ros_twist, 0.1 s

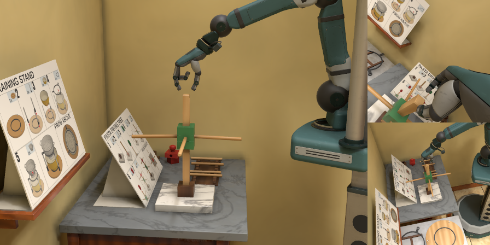R 498 249 426, 1 1 -100, 89 45 1, 20, tips 15 22 124, 15 71 125, 7 44 74. Base. Camera -419 1698 754, 52 -81 -26, -84 -54 0

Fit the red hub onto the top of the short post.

twist: {linear: {x: 0.000, y: 0.000, z: 0.000}, angular: {x: 0.00, y: 0.00, z: 0.00}}
gripper: {position: 0.021}
thumb: {thumb_x: 0.000, thumb_y: 0.000, thumb_z: 0.000}
index: {index_x: 0.000, index_y: 0.000, index_z: 0.000}
middle: {middle_x: 0.000, middle_y: 0.001, middle_z: 0.014}
cmd_vel: {linear: {x: 0.000, y: 0.000}, angular: {z: 0.00}}
